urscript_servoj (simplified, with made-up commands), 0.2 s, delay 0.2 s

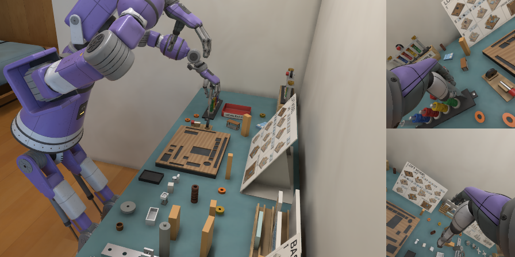R joints 140 20 -61 95 79 -115 69, 462 -26 1304, 0 0 -100, 100 0 0, 96, tips 15 -12 123, 21 106 124, 4 106 125, -13 107 122. L joints 83 97 -75 90 102 -36 -12, 433 552 927, 0 -1 -100, -100 0 0, 9, tips 15 -34 124, 23 -57 125, 6 -59 125, -10 -43 55. Torso joints 433. Base. Camera 721 -963 1552, -21 86 -47, 96 27 6
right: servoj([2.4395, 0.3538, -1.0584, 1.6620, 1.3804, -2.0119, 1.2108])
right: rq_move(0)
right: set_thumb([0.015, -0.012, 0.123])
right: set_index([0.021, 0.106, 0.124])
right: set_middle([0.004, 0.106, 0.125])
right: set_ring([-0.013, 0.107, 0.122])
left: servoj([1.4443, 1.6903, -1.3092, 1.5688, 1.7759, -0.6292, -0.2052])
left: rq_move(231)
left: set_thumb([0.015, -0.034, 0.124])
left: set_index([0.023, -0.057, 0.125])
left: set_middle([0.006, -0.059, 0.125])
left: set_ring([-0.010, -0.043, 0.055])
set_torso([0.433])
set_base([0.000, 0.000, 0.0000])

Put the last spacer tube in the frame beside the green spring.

left: servoj([1.3605, 1.6158, -1.3941, 1.4992, 1.8266, -0.4615, -0.2701])
left: rq_move(255)
left: set_thumb([0.016, -0.047, 0.120])
left: set_index([0.022, -0.051, 0.123])
left: set_middle([0.006, -0.053, 0.122])
set_base([0.000, 0.000, -0.0001])
